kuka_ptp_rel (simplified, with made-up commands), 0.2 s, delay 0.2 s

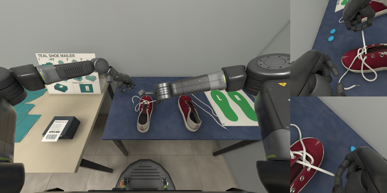R joints 102 26 -117 110 50 -70 99, 491 -83 108, -1 -6 -100, 100 -4 0, 0, tips 18 39 107, 19 52 109, 6 44 68, -10 42 60, -22 40 55. L joints 99 39 -107 86 116 -44 -25, 533 112 159, -8 -4 -100, -46 89 0, 6, tips 17 -32 107, 18 -62 108, 6 -43 74, -10 -40 66, -21 -39 60. Torso joints 275. Base. Head 0 46. Camera 101 1 602, 66 0 -76, 0 -100 0

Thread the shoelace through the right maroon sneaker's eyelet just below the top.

R: PTP_REL {A1 3.58, A2 1.19, A3 -0.44, A4 2.47, A5 4.11, A6 -4.67, A7 0.17}
L: PTP_REL {A1 0.09, A2 0.03, A3 0.03, A4 0.01, A5 0.05, A6 -0.07, A7 -0.01}
L: GRIP(5.7)
